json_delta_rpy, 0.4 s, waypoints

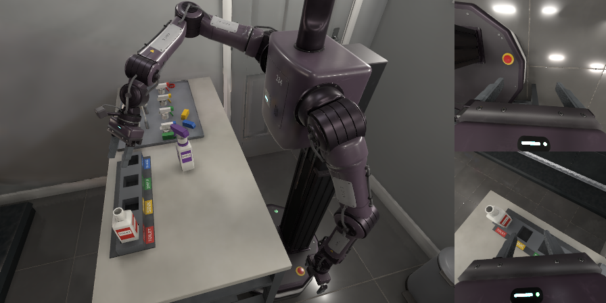R 627 5 1069, 43 37 -82, 64 -77 -1, 56. L -59 281 445, -1 0 -100, 0 100 0, 110. Base. Camera 402 613 1625, -14 -71 -69, -98 20 0

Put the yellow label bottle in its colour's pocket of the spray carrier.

{"right": {"position": {"x": 0.5, "y": -118.6, "z": -0.5}, "rotation": {"roll": -0.4, "pitch": 0.1, "yaw": -10.5}}, "left": {"position": {"x": 0.3, "y": 0.6, "z": -0.5}}, "base": {"forward": -0.1, "left": 0.5, "turn_left": 0.0}}
